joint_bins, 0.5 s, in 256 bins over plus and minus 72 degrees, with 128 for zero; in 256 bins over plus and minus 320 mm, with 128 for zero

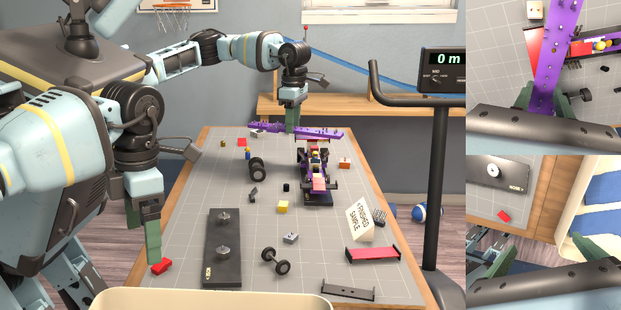R joints 126 74 -85 133 104 -100 23, 345 -317 155, 0 0 -100, 61 -79 0, 110. L joints 137 64 -111 95 -80 89 14, 500 416 128, 0 0 -100, -25 -97 0, 39. Torso joints 438. Base. Camera 632 -934 528, -21 92 -34, 98 22 -1

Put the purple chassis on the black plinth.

128 128 128 128 128 128 128 255 122 110 134 151 130 121 138 0 128 128 128 128
